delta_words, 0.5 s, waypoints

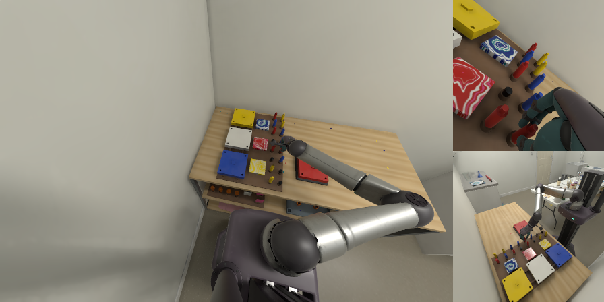R 334 743 508, 2 99 10, 25 -10 96, 11, tips 15 33 124, 23 58 126, 6 60 125, -10 40 61, -21 39 56. Base. Camera 800, 0 83 55, 100 0 0

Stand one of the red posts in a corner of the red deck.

R right 12 up 35 near 11 ccw 1 close 11t500508497i500496498m500496499r500501496l500502496 B500500500
